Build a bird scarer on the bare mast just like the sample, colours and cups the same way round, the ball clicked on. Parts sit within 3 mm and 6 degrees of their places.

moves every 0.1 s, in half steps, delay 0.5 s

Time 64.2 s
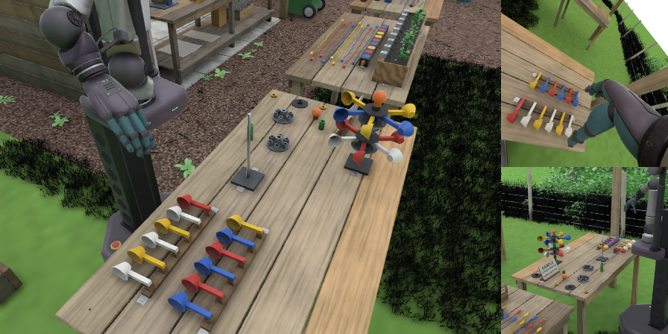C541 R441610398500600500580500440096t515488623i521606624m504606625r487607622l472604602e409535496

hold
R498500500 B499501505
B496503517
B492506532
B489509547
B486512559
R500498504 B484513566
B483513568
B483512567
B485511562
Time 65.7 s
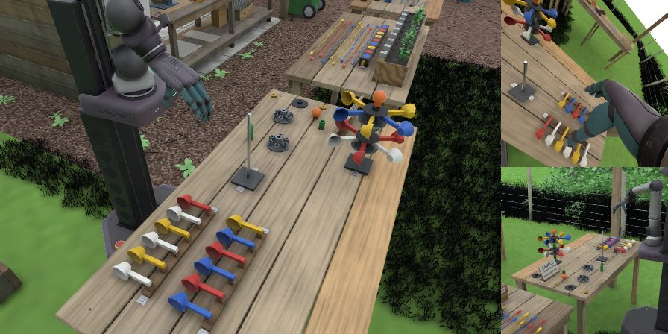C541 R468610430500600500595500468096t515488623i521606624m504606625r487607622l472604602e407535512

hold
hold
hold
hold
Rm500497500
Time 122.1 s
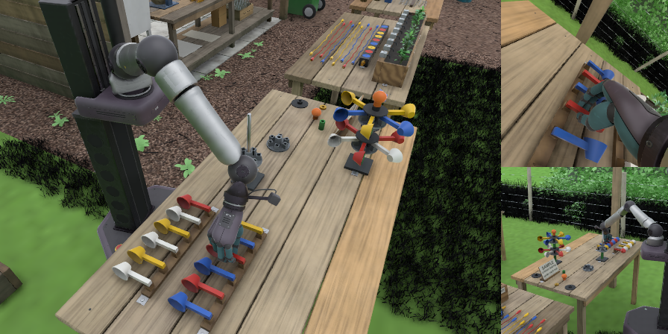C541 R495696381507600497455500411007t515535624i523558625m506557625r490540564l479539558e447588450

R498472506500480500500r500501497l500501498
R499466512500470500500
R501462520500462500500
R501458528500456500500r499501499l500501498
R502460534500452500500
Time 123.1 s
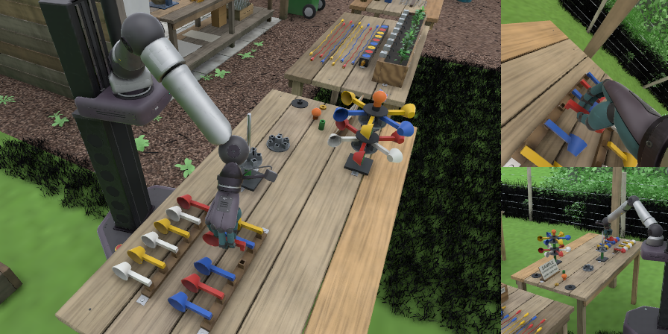C541 R494683383506600498473499404007t515536624i523558625m506557625r490541557l478541552e439575453

R507476572498450500500
R506478578498452500500
R508478586500452500500
R507480594500450500500t500518494
R507480600500450500500
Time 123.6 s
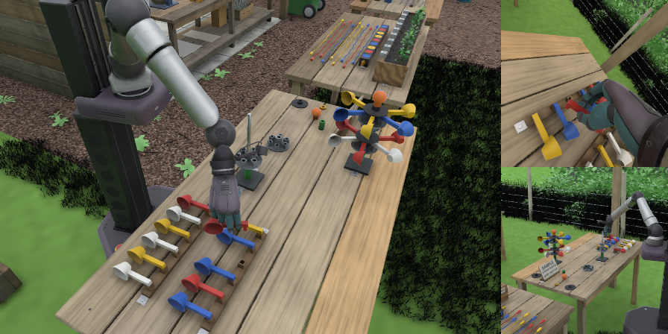C541 R496675393506600500511499401007t515536624i523558625m506557625r490543556l478542550e431565457

R505482610500450500500
R502482620500450500500
R500484628500450500500
R498484634500452500500
R494488634500452500500
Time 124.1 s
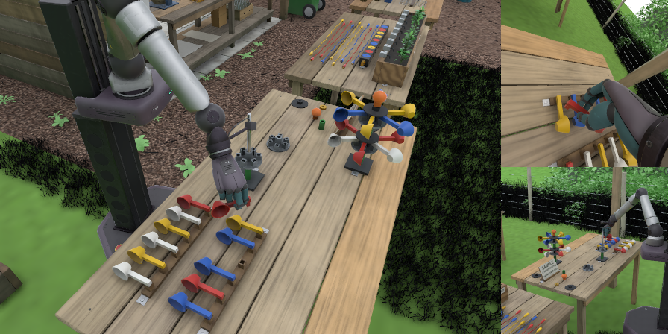C541 R498671407505600501542498409007t515536624i523558625m506557625r490543556l478542550e425557463

R490494624500456500500
R489502596500462500500
R493508564500472500500
R494506532500482500500
R497504514
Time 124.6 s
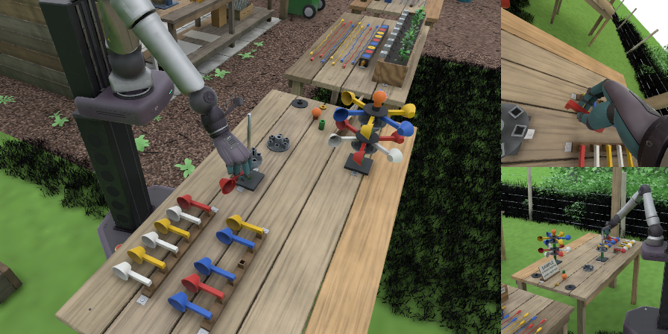C541 R499667434505600502573498432007t515536624i523558625m506557625r490543556l478542550e421549472

hold
hold
hold
hold
hold
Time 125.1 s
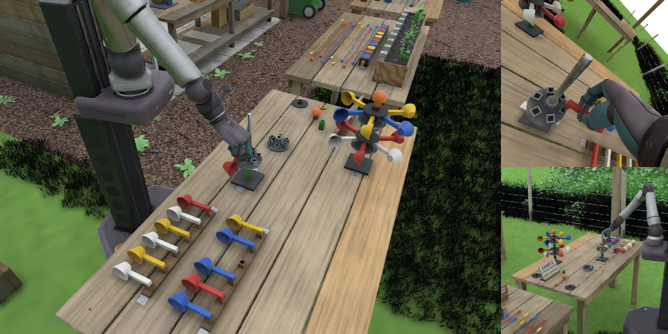C541 R498667452504600502588498452007t515536624i523558625m506557625r490543556l478542550e416548472

hold
hold
R498498500
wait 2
R498504498500496500500
R496510496502490500500
R496518496t499518493i500493498
R496524498
R498530500
R498528502
R500524500500498500500
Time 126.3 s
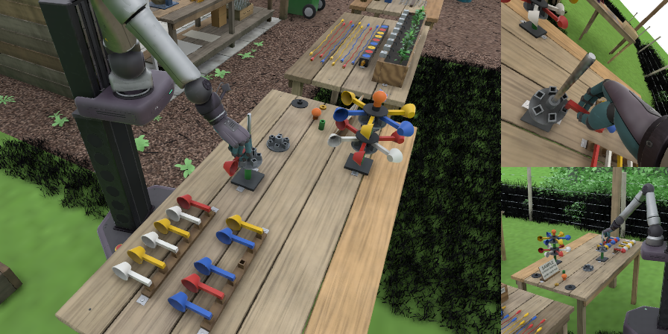C541 R498668452504600503589498454007t515536624i523558625m506557625r490543556l478542550e415548472

R500516500
hold
R500502500498498500500
R498500502
hold
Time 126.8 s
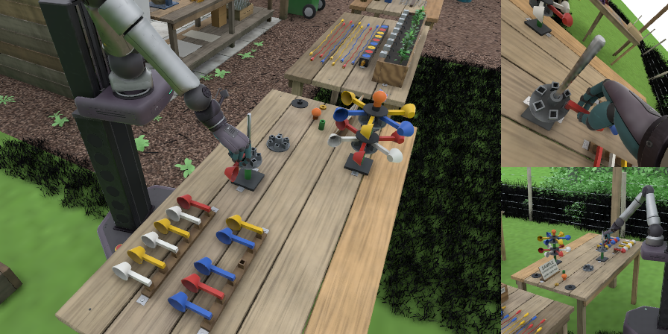C541 R497673452503600504591499458007t514536624i524558625m506558625r490543556l478542550e414553464

hold
R498500500
Rt500509497i499497499m500494498
R498502500t499500500i500499500m500499500
R498504500t500498500i500502500m500502500
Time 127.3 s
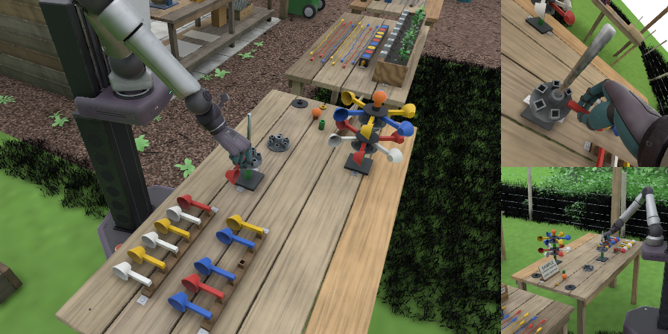C541 R498675452503600503591498459007t514536624i524558625m506558625r490543556l478542550e414555461

Rt500496500i500504500m500504500
R498490500t500492500i500509500m500510499r500499502l500499501
R498468500t500492500i500509500r500496504l501498505
R498456502t500495500i500504500m500505500r500499505l500498504
R498454502500502500500r500499503l501498506
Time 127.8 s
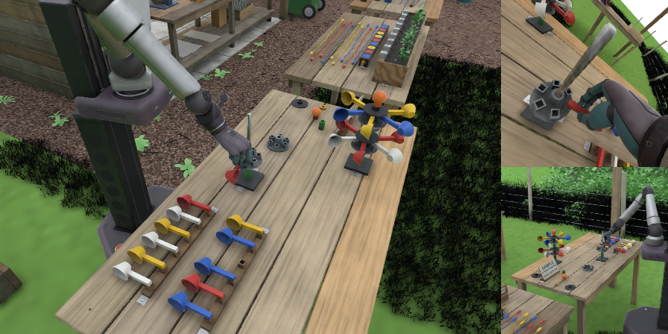C541 R498675452503600503591498459008t515535624i524559625m507558626r490543556l478542550e414556461

R496462500500508500500r500501504
R492468498502516500500l501500504
R484474495502528500500t501500500r500501503l500500502e500476542
R472478491500538500500r500500502e488480535
R459484484500546500500l500500501e481484527
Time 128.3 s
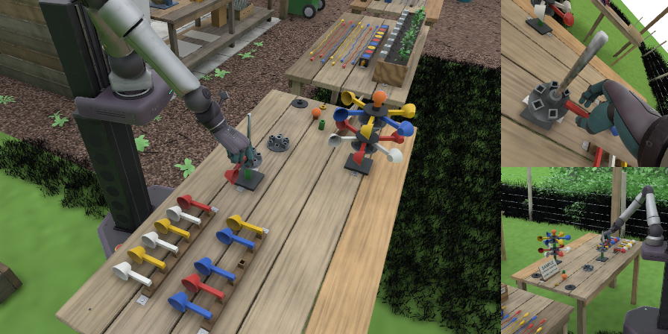C541 R497673451503600503591498459026t514527624i524568625m507568625r490541559l478540553e414552466

R445490475500550500500r500499501e479486523
R438498467502550500500r500499501
R434506459502550500500
R430512449500552500500
R431518443500552500500
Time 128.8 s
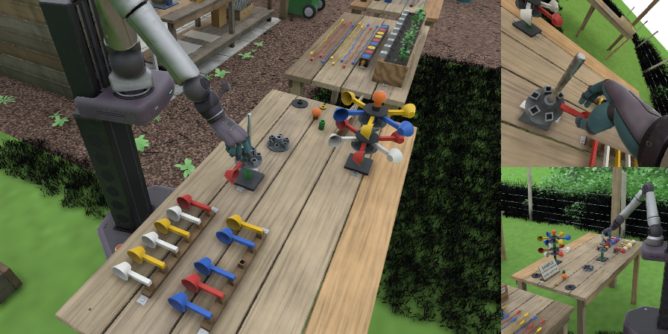C541 R496666451504600503586499450026t515526624i524567625m507568626r490542564l479539559e416545477

R431524435500552500500
R431528427500552500500e492518464
R432530419500552500500
R434532415500552500500
R436534411500552500500
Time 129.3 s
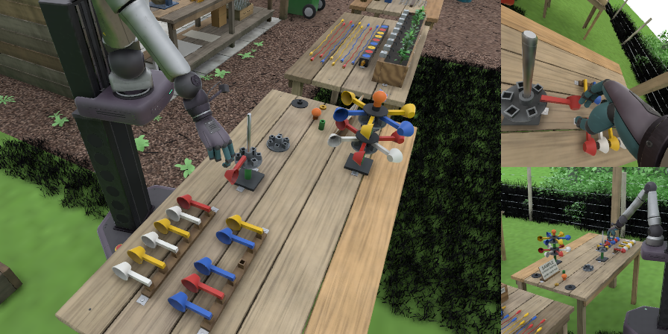C541 R484665443505600503561499421026t515526624i524567625m507568626r490540566l479539560e412544480

R438538407500552500500
R441540403500550498500e501540442
R443540401500550498500e501544440
R443540399500552500500e501548440
R445540399500552500500
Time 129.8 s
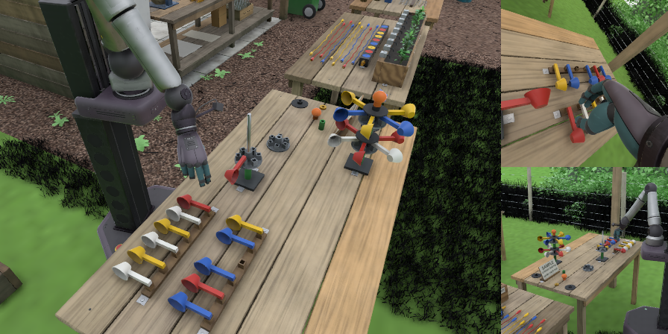C541 R470671428506600501528500404026t515526624i524567625m507568626r490540566l479539560e411547473

R447542403500550500500
R450542412500550500500
R459538428498544500500
R472530451498536500500
R483520473498524500500
